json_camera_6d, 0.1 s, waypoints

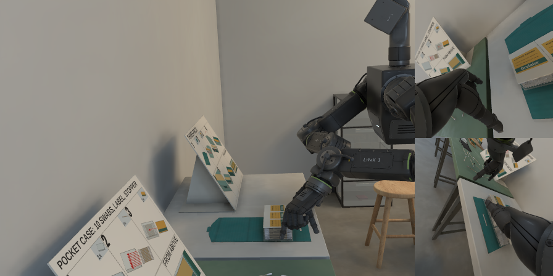R 335 215 1338, 6 98 19, -79 16 -59, 22, tips 47 87 62, 23 120 81, 6 124 92, -15 121 83, -34 103 71. L 235 245 1150, 5 99 12, 96 -9 28, 60, tips 13 11 103, 13 -88 104, 5 -36 63, -9 -34 55, -18 -32 50. Base. Camera 532, -7 -98 -19
{"right": {"position": [0.335, 0.215, 1.338], "rotation": [0.609, 0.115, -0.785, -0.791, 0.157, -0.591], "gripper": 0.022, "thumb": [0.047, 0.087, 0.062], "index": [0.023, 0.120, 0.081], "middle": [0.006, 0.124, 0.092], "ring": [-0.015, 0.121, 0.083], "little": [-0.034, 0.103, 0.071]}, "left": {"position": [0.235, 0.245, 1.150], "rotation": [-0.290, -0.096, 0.952, 0.955, -0.086, 0.283], "gripper": 0.060, "thumb": [0.013, 0.011, 0.103], "index": [0.013, -0.088, 0.104], "middle": [0.005, -0.036, 0.063], "ring": [-0.009, -0.034, 0.055], "little": [-0.018, -0.032, 0.050]}, "base": [0.000, 0.000, 0.000]}

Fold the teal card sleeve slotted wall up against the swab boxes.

{"right": {"position": [0.280, 0.192, 1.342], "rotation": [0.778, 0.066, -0.625, -0.628, 0.126, -0.768], "gripper": 0.023, "thumb": [0.048, 0.087, 0.063], "index": [0.023, 0.121, 0.081], "middle": [0.004, 0.129, 0.086], "ring": [-0.015, 0.123, 0.080], "little": [-0.033, 0.103, 0.072]}, "left": {"position": [0.235, 0.245, 1.150], "rotation": [-0.286, -0.100, 0.953, 0.957, -0.086, 0.278], "gripper": 0.061, "thumb": [0.013, 0.011, 0.103], "index": [0.013, -0.089, 0.104], "middle": [0.005, -0.036, 0.063], "ring": [-0.009, -0.034, 0.056], "little": [-0.018, -0.032, 0.050]}, "base": [0.000, 0.000, 0.000]}
